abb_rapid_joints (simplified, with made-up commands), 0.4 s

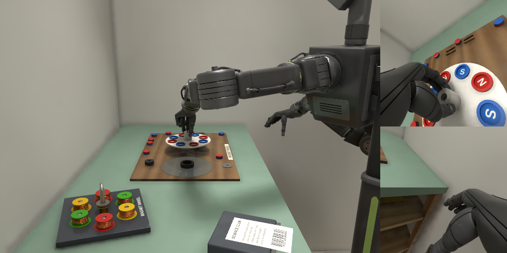R joints -10 12 -7 135 12 -71 23, 430 -146 13, 20 29 -93, 98 -5 20, 81, tips 13 -10 103, 18 89 104, 3 90 105, -11 90 102, -24 88 86. L joints 74 83 -85 119 66 -46 27, 475 330 82, 0 0 -100, -96 27 0, 21, tips 12 -23 104, 20 -56 105, 6 -58 105, -8 -34 49, -18 -34 44. Torso joints 715. Base. Camera -411 1044 430, 75 -61 -27, -63 -77 -1
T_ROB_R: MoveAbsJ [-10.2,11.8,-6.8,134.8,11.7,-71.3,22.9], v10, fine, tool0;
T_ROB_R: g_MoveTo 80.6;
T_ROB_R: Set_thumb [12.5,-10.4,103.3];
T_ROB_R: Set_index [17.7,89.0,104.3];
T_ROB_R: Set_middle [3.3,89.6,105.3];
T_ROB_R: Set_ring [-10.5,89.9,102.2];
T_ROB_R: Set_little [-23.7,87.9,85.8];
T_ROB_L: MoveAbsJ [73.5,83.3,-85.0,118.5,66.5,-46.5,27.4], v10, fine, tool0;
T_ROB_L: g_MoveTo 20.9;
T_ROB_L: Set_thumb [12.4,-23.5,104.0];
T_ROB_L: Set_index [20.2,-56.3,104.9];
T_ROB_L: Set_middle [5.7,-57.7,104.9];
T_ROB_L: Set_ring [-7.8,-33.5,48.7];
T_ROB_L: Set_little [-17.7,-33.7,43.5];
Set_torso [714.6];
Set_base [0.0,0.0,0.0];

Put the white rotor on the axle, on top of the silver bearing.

T_ROB_L: MoveAbsJ [72.3,98.7,-83.0,118.8,67.3,-46.9,33.3], v300, fine, tool0;
T_ROB_L: g_MoveTo 6.0;
T_ROB_L: Set_thumb [16.2,-53.5,90.9];
T_ROB_L: Set_index [17.4,-41.4,99.8];
T_ROB_L: Set_middle [4.4,-41.7,97.7];
T_ROB_L: Set_ring [-8.4,-35.2,47.2];
T_ROB_L: Set_little [-17.6,-34.7,43.2];
